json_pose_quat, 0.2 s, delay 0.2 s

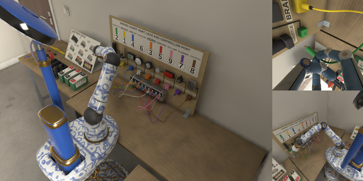R 544 426 238, 54 35 -76, -83 36 -42, 15, tips 0 28 102, 9 1 134, -9 1 134. Base. Camera -415 -755 1236, 56 50 -66, 67 -74 1
{"arm": {"position": [0.544, 0.426, 0.238], "rotation": [0.344, -0.564, 0.750, -0.024], "gripper": 0.015, "thumb": [0.000, 0.028, 0.102], "index": [0.009, 0.001, 0.134], "middle": [-0.009, 0.001, 0.134]}, "base": [0.000, 0.000, 0.000]}

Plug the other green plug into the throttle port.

{"arm": {"position": [0.589, 0.448, 0.179], "rotation": [0.365, -0.611, 0.702, 0.032], "gripper": 0.000, "index": [-0.004, -0.001, 0.126], "middle": [0.004, 0.000, 0.126]}}
